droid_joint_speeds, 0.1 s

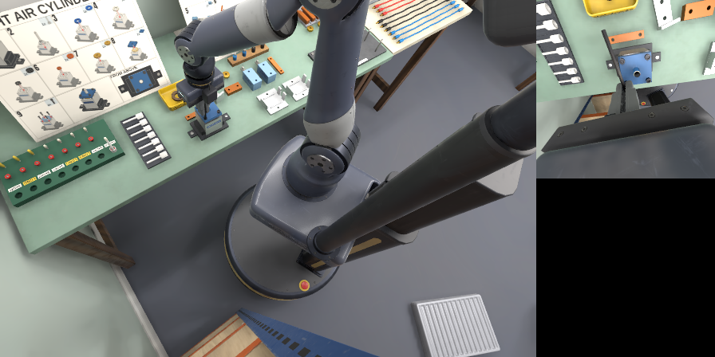R joints -4 23 109 1 48 19, 406 25 922, 0 1 -100, -26 -96 -1, 4. Torso joints 490. Base. Camera 75 399 1608, 10 -40 -91, -85 -51 13

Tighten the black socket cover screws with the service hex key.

[-0.01, 0.01, 0.00, 0.00, -0.01, 0.01, 1.00, 0.000, 0.000, 0.000, 0.00]
